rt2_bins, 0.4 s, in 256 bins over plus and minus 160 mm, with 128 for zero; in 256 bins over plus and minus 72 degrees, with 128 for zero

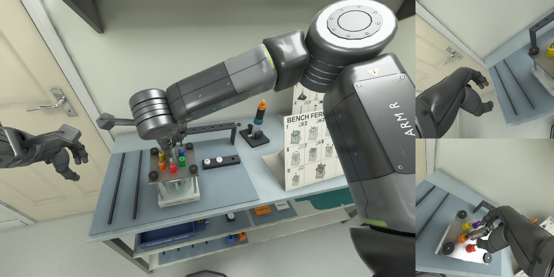R 447 17 1045, 1 0 -100, 98 -18 1, 33, tips 15 23 125, 24 71 126, 7 71 125, -10 41 65, -21 38 58. L 415 254 1056, 0 0 -100, -100 -8 -1, 40, tips 15 -19 124, 24 -74 126, 6 -74 125, -10 -40 66, -21 -39 59. Base. Head -13 41. Camera 88 -16 1405, 71 -16 -68, -22 -98 1

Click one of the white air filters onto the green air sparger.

0 128 127 140 128 128 128 166 128 128 128 128 128 128 128 128 128 128 128 128 128 128 128 128 128 128 128 128 128 150 128 128 128 128 128 128 128 128 128 128 128 128 128 128 128 128 128 128 128 128
